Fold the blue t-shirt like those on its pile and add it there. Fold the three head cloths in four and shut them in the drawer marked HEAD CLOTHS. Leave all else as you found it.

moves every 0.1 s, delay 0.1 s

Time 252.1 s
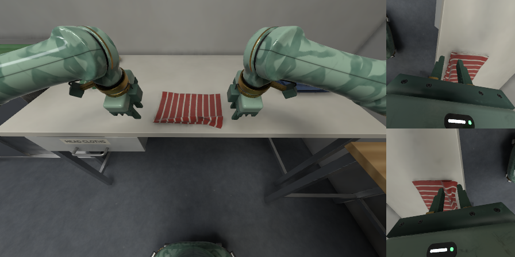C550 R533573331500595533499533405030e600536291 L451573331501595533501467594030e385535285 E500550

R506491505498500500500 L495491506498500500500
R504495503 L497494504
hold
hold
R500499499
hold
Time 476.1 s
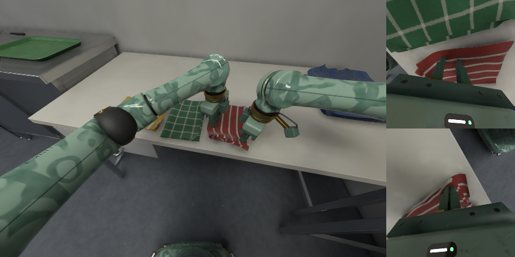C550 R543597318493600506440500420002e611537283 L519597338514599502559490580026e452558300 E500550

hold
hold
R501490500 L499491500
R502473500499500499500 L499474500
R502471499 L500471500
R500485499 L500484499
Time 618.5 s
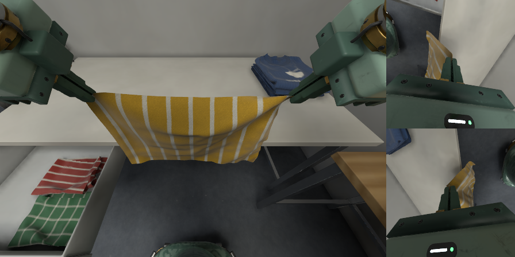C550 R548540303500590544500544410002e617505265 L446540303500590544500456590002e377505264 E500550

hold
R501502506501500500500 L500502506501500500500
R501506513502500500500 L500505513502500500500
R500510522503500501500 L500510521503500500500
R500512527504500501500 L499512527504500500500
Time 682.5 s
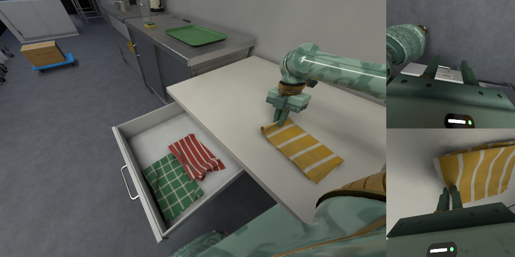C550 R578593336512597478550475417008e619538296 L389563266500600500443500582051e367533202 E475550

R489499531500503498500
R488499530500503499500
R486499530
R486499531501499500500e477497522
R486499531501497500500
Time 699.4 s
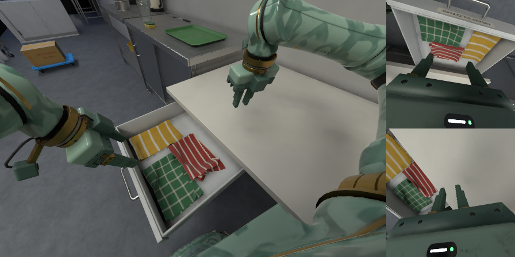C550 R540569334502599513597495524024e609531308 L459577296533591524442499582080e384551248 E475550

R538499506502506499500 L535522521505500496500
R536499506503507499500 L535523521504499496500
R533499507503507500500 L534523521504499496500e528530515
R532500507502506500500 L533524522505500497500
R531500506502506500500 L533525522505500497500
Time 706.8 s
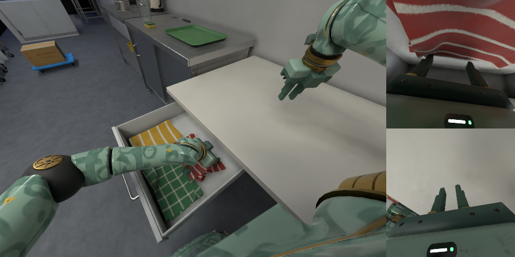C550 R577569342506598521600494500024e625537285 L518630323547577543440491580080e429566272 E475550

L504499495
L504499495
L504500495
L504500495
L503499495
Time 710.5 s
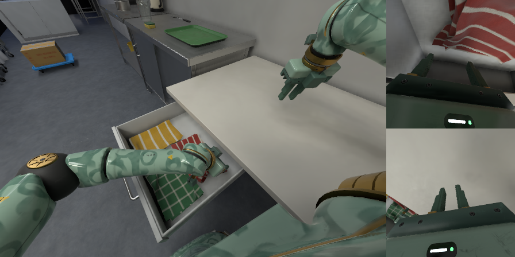C550 R577569342506598521600494500024e625537285 L523621311548578541441494580080e428564273 E475550

hold
hold
L496493499e496491502
L490485499499500501500
L482478499
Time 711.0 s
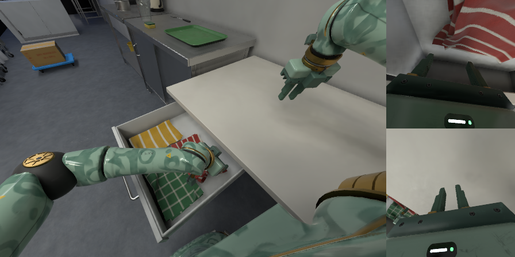C550 R577569342506598521600494500024e625537285 L521619311548578540441495580080e426560273 E475550

L477473498498501502500
L473471498497501502500
L472471497497501502500
L470473496497500502500
L469475496497500502500
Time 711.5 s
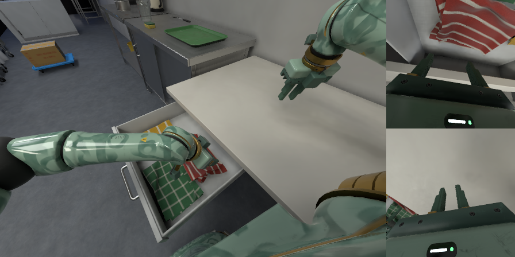C550 R577569342506598521600494500024e625537285 L508605310546581536442497581080e413546272 E475550

L468477495497501503500
L467478494496501503500
L466479494496501502500
L466481494497500502500
L472486494497500502500
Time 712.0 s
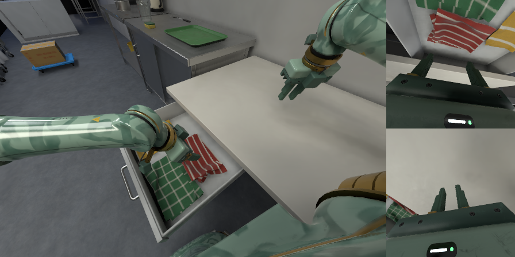C550 R577569342506598521600494500024e625537285 L491593307543585531442499582080e399535264 E475550

L480490495
L489495498499501501500
L496498499
hold
hold
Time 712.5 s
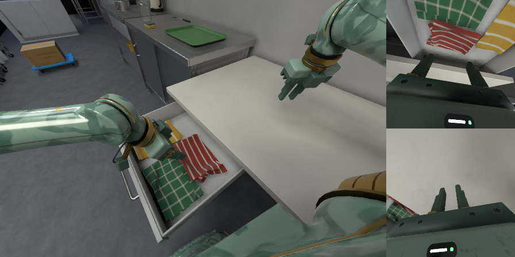C550 R577569342506598521600494500024e625537285 L483589306541586529443500582080e395533261 E475550

L506504500500499500493
L513508500500499499500
L520513501501500498493
L525516502502500497500
L526519502502500497493
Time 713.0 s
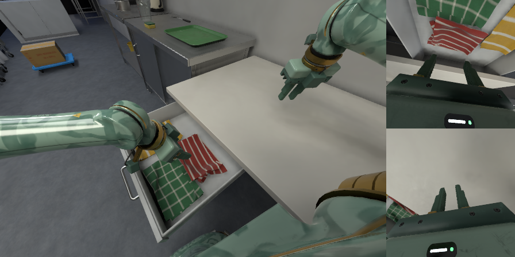C550 R577569342506598521600494500024e625537285 L491595307543585530442500582066e401537265 E475550

L526520502503500497500
L526520503503500497493
L525521504502499497500
L525521505502499497493
L524522505502500497500
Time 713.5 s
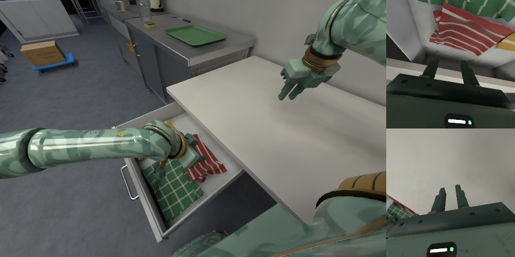C550 R577569342506598521600494500024e625537285 L505606309547581533442500581045e411549270 E475550

L523523505502500497493
L522524505
L521524506502500498493
L520524507
L518525507501500499493
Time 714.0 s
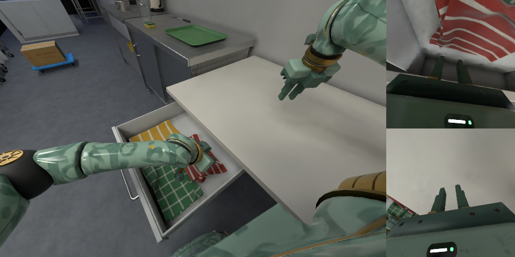C550 R577569342506598521600494500024e625537285 L517619312551579535442501582031e421561272 E475550

L517525508501499499500
L513521507501499499493
L509515505e513507500
L505508503
hold
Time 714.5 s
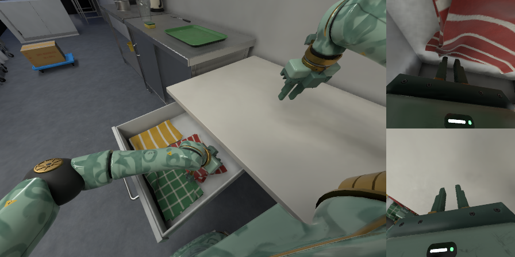C550 R577569342506598521600494500024e625537285 L523629316551578536442501581017e429568272 E475550

hold
hold
L499501500500500500497
L499504501501501500500
L499506501
L499505501
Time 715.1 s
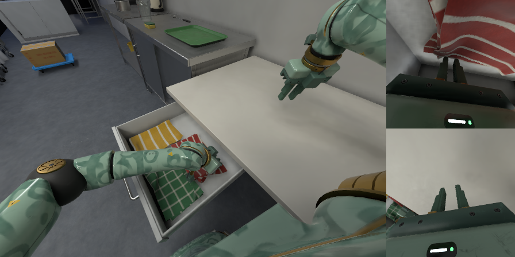C550 R577569342506598521600494500024e625537285 L523631316552578536442500582014e430569271 E475550

L499503500
hold
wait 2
L500501500
L500503500
hold
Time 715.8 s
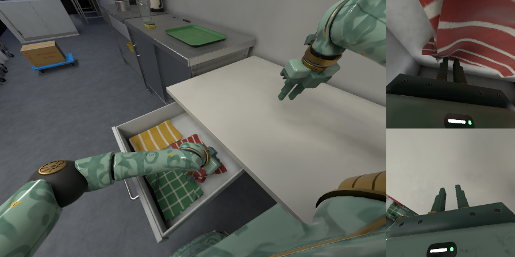C550 R577569342506598521600494500024e625537285 L522632316552578536442500582014e430569271 E475550

hold
L500500500
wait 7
L501500497500500501520
L504500494
L505500493
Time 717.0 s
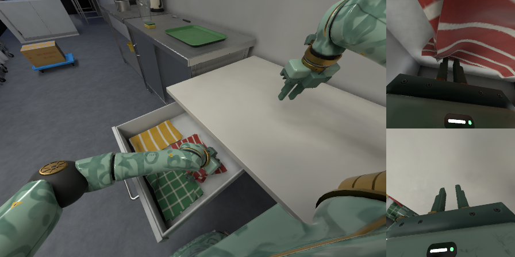C550 R577569342506598521600494500024e625537285 L523632316551578536442500582031e430569271 E475550

hold
hold
hold
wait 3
L500501500498500498500
L500501500497500498500
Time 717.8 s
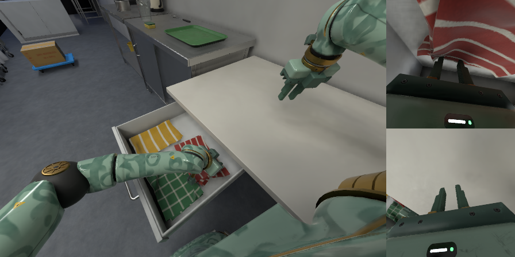C550 R577569342506598521600494500024e625537285 L524632314551578536442500582034e430570271 E475550

L500500499
hold
hold
hold
L500501500
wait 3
L500500500499500499500
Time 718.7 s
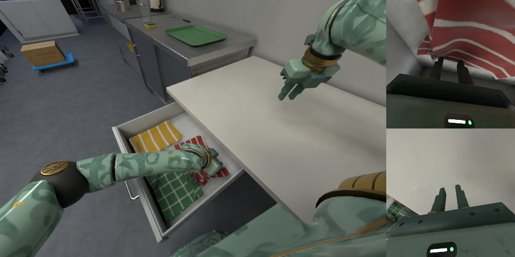C550 R577569342506598521600494500024e625537285 L524632314553578534442503582034e430570271 E475550

L500500500498500499500
L500501500499500499500
hold
L500500499
hold
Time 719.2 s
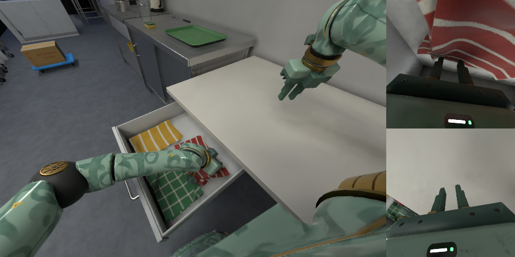C550 R577569342506598521600494500024e625537285 L524632314554577533442505582034e430570271 E475550

hold
L500501500
hold
hold
L500501499500500500517
L502500497501500501500
L503500495
L503501496
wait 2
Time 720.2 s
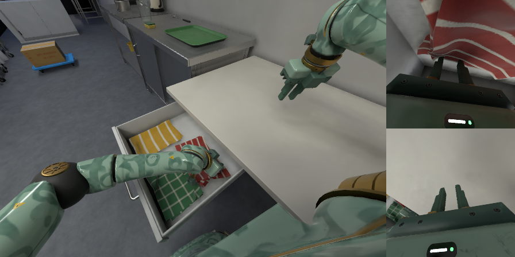C550 R577569342506598521600494500024e625537285 L525632313553578534442504582042e430570271 E475550

L500500500
hold
hold
L500500499500500501518
L502501497
L503501496
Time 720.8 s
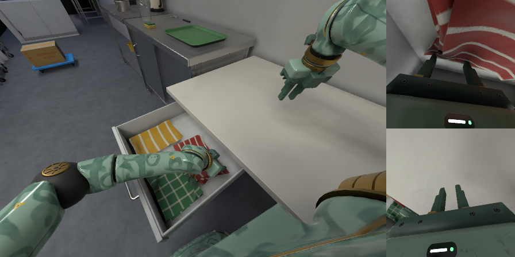C550 R577569342506598521600494500024e625537285 L525632313552578534442503582068e431570271 E475550

L502500497500500500500
L501501498
hold
hold
hold
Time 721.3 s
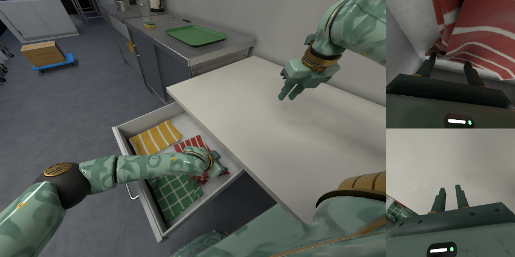C550 R577569342506598521600494500024e625537285 L525632312552578535442502582068e431571271 E475550

L499492499500500500500
L497483498
L493472497
L488466496500500501500
L482465495500500503500
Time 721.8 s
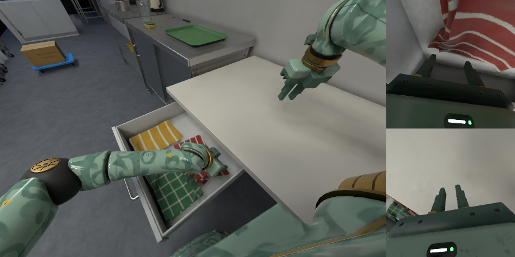C550 R577569342506598521600494500024e625537285 L522622311552578535442502582068e426565272 E475550

L477467495499500503500
L473471495499500502500
L471473496499500502500
L469473495498500503500
L469473495498500503500
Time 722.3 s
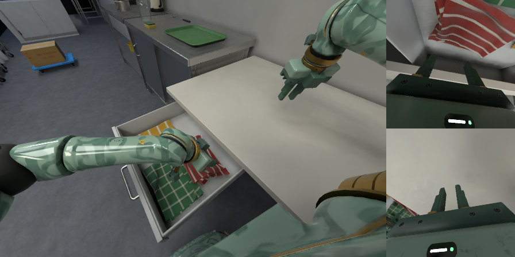C550 R577569342506598521600494500024e625537285 L508606308548581534442500581068e413551271 E475550

L468475494498500503500e476471492
L468476494498500503500
L467476494498501502500
L467476494498501502500
L466477494498500503500
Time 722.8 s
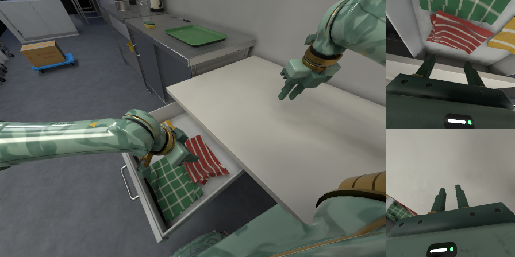C550 R577569342506598521600494500024e625537285 L491593305544584531442500582068e399538264 E475550

L466478494498500503500
L465480494498500502500
L464481494498500502500
L463482494498500503500
L465483494498500503500
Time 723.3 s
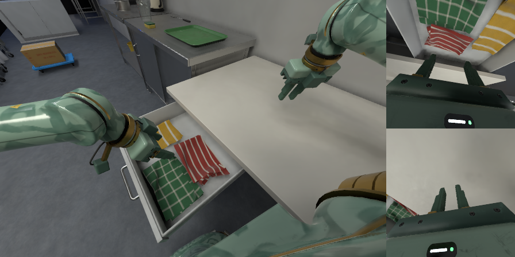C550 R577569342506598521600494500024e625537285 L472583302541587529442500582068e387529252 E475550

L470487495498500502500
L478491497
L488495499499500501500
hold
hold
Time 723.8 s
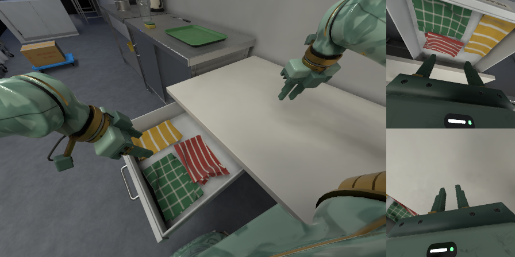C550 R577569342506598521600494500024e625537285 L463578301539588527442500581068e382527246 E475550

L500499499
L499499498500500500492
L493500496
L485501492500500501500
L475503487
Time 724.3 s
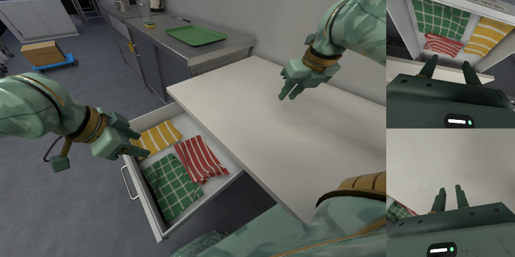C550 R577569342506598521600494500024e625537285 L459579299538588527442500581060e379527243 E475550

L469505483499500501500
L466507482498500502500
L466510483
L467514484499501502500
L468517485499500502500
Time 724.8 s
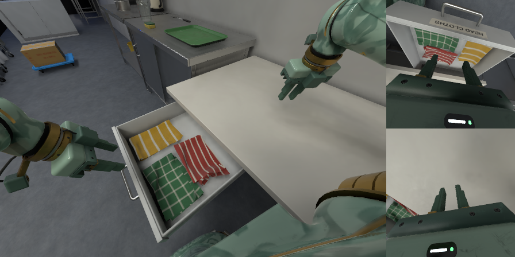C550 R577569342506598521600494500024e625537285 L442583290536590526442500582060e371532226 E475550

L469520487499500502500
L471523488
L475527490499500501500
L479531492
L484534495e498513488
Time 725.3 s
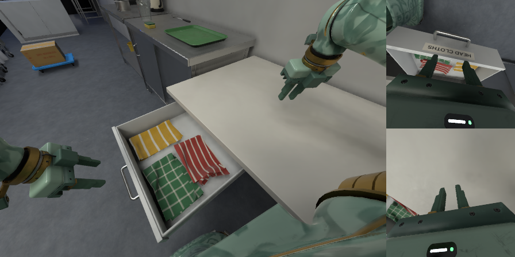C550 R577569342506598521600494500024e625537285 L428597285534591524442500582060e367540213 E475550

L489536496e500512494
L495537498
L499538499
L501538500
L503537502
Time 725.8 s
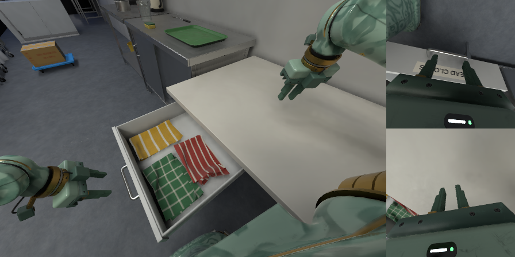C550 R577569342506598521600494500024e625537285 L425618284534591524443500582060e368548213 E475550

L506536504
L509534505
L510527506
L509518506
L506509504
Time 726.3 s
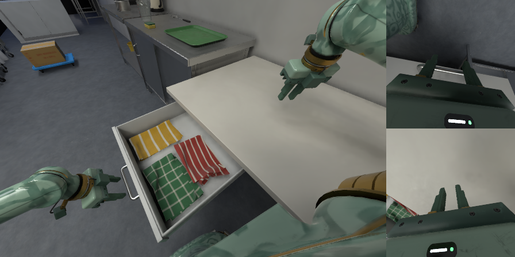C550 R577569342506598521600494500024e625537285 L429634287534591524442500582060e371557220 E475550

hold
hold
hold
L503499502
L505499504
L507499505
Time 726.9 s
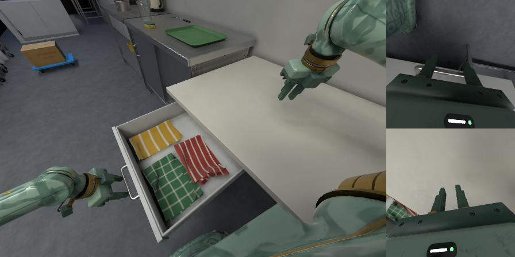C550 R577569342506598521600494500024e625537285 L431634288534591524442500582060e372558221 E475550

L508499505e502499510
L509499506
L512499508
L516499510
L518499512
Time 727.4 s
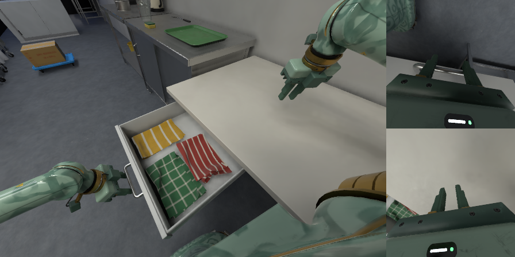C550 R577569342506598521600494500024e625537285 L436634292534591524442500581060e374558227 E475550

L521499514
L522499515
L524499515
L524498515
L524498515
